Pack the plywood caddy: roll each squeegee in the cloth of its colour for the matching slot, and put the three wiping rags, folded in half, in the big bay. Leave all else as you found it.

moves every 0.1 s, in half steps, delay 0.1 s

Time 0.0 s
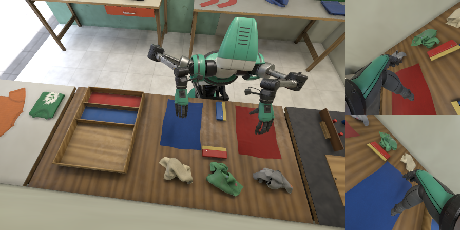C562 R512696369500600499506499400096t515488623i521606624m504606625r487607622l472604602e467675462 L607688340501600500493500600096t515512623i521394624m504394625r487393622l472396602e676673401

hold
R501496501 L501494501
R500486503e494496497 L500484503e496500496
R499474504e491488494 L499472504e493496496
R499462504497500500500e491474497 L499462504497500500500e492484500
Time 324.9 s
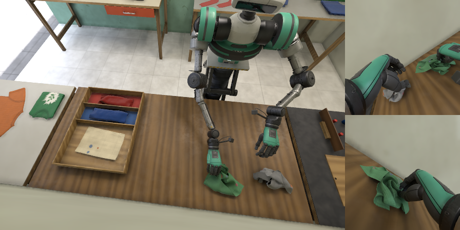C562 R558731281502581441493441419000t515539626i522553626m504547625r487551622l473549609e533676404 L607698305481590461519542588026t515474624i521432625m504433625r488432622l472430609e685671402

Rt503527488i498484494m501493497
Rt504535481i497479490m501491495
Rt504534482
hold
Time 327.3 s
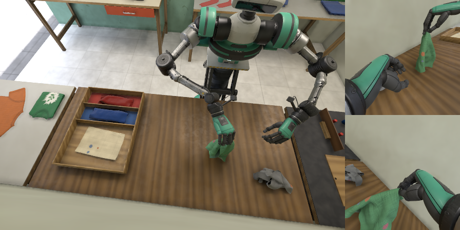C562 R561669311520587454530450419000t516543624i523555627m507544624r487547621l473549609e484650413 L619690326447585508544520587026t515474624i521432625m504433625r488432622l472430609e705654412

R505432552506478503500 L503494525516518510500e501496499
R505434555506478503500 L505494524516518510500
R505434558506478506500 L503492525516518510500
R506436562506478506500 L503492528516518510500
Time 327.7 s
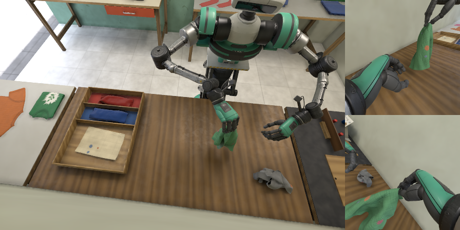C562 R562656322524589461543454423000t516543624i523555627m507544624r487547621l473549609e479642417 L619688332444579524554513583026t515474624i521432625m504433625r488432622l472430609e705654411

R506436565506478506500 L505492530516518510500
R506438565504478504500 L505494530516518510500
R505442564504478504500 L503496531516518510500
R505444564506478506500 L503496531519518510500
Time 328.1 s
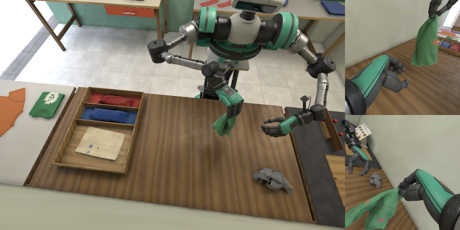C562 R564644336526591467557458429000t516543624i523555627m507544624r487547621l473549609e475636421 L620687339442572539563509577026t515474624i521432625m504433625r488432622l472430609e704656411

R506446562507478504500e490472513 L502496533519520510500
R506448562507478504500 L500496534519522510500
R506450559504478504500 L496496535520524508500
R506460554504480504500 L493498535518524507500
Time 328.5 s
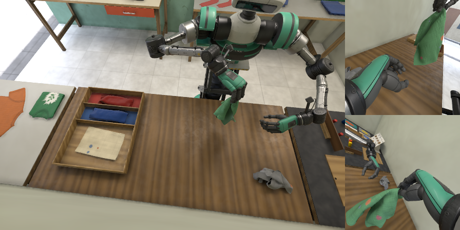C562 R565634349527593475569463437000t516543624i523555627m507544624r487547621l473549609e473631423 L620685346445561557574503567026t515474624i521432625m504433625r488432622l472430609e702657410

R506468545504484504500 L492498531516520507500
R503478534503488503500 L495500523513514504500
R502482524501492501500 L496500516509510503500
R502490513503496500500 L497498509504506501500
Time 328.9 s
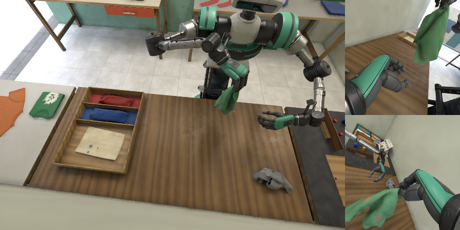C562 R566629357527594479575465443000t516543624i523555627m507544624r487547621l473549609e473629424 L619685352450554568581500559026t515474624i521432625m504433625r488432622l472430609e699659408

hold
hold
hold
hold
